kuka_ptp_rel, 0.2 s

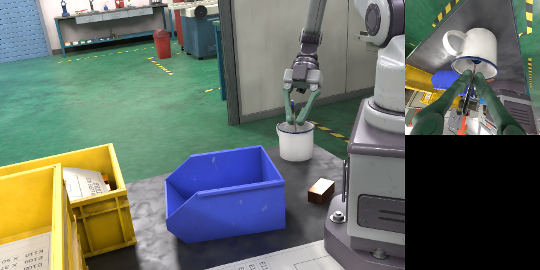R joints 62 64 84 21 67 -164, 232 -290 876, 5 62 -78, -100 5 -2, 5. Camera 24 579 1208, 44 -82 -37, -90 -43 -11

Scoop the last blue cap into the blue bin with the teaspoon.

PTP_REL {A1 -0.15, A2 0.19, A3 0.10, A4 0.14, A5 -0.30, A6 -0.03}
GRIP(0.0)
